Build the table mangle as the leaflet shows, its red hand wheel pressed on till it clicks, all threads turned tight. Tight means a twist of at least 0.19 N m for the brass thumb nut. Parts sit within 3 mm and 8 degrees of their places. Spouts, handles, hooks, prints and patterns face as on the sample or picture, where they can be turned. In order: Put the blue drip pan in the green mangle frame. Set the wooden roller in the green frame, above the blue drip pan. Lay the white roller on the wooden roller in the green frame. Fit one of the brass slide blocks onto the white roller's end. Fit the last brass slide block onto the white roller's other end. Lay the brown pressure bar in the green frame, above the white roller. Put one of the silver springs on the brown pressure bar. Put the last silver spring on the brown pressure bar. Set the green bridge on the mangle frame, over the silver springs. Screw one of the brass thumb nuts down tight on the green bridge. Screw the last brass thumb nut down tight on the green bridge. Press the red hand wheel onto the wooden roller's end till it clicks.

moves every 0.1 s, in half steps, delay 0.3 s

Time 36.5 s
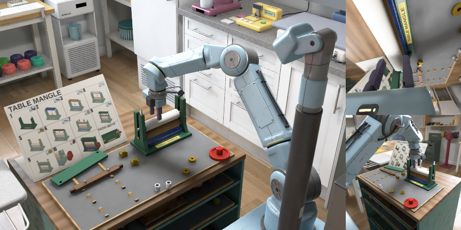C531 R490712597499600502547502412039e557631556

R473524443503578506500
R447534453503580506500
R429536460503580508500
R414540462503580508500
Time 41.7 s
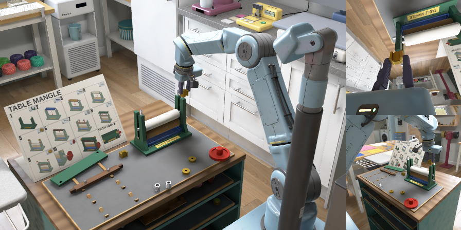C531 R508695619491599511420499440026e564624551

hold
hold
R500502500
R500506500
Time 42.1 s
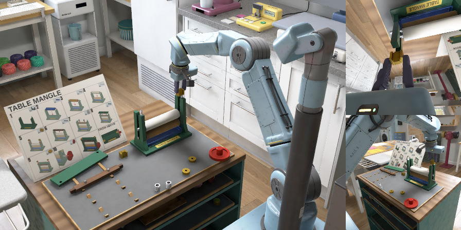C531 R506696622491599511421499439026e560629555

R502510500
R502510500
R500510500
R500510500
R500508500
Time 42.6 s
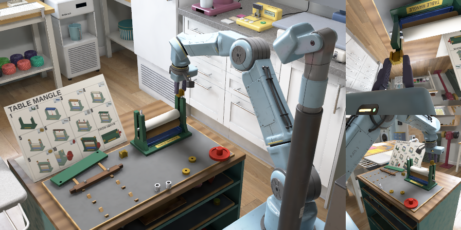C531 R506697622491599511421499439026e560630556

hold
hold
hold
R500520500
